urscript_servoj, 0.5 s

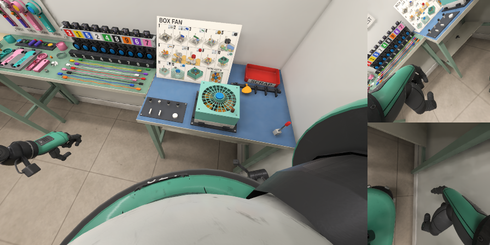R joints -33 4 15 82 -5 -53 54, 62 -358 587, -39 31 -87, 32 -84 -44, 88, tips 17 28 107, 22 119 118, 4 141 113, -9 40 66, -21 39 60. L joints -17 48 6 99 74 -55 -48, 379 365 847, 1 0 -100, -76 65 -1, 16, tips 17 -25 106, 17 -69 108, 7 -44 74, -10 -40 66, -21 -39 59. Torso joints 371. Base. Head -15 59. Camera 75 -18 1413, 48 -13 -87, -26 -97 1
servoj([-0.5793, 0.0728, 0.2608, 1.4259, -0.0882, -0.9243, 0.9446]) # right
rq_move(22) # right
set_thumb([0.017, 0.028, 0.107]) # right
set_index([0.022, 0.119, 0.118]) # right
set_middle([0.004, 0.141, 0.113]) # right
set_ring([-0.009, 0.040, 0.066]) # right
set_little([-0.021, 0.039, 0.060]) # right
servoj([-0.2899, 0.8311, 0.1087, 1.7356, 1.2982, -0.9587, -0.8332]) # left
rq_move(213) # left
set_thumb([0.017, -0.025, 0.106]) # left
set_index([0.017, -0.069, 0.108]) # left
set_middle([0.007, -0.044, 0.074]) # left
set_ring([-0.010, -0.040, 0.066]) # left
set_little([-0.021, -0.039, 0.059]) # left
set_torso([0.371])
set_base([0.000, 0.000, 0.0000])
set_head([-0.2622, 1.0249])

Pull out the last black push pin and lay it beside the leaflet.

servoj([-0.5718, 0.0551, 0.2799, 1.4160, -0.0998, -0.9184, 0.9248]) # right
rq_move(25) # right
set_index([0.024, 0.121, 0.117]) # right
set_middle([0.005, 0.137, 0.116]) # right
servoj([-0.2871, 0.8332, 0.0989, 1.7267, 1.3010, -0.9517, -0.8371]) # left
rq_move(214) # left
set_thumb([0.017, -0.026, 0.106]) # left
set_index([0.017, -0.068, 0.108]) # left
set_middle([0.007, -0.044, 0.073]) # left
set_torso([0.380])
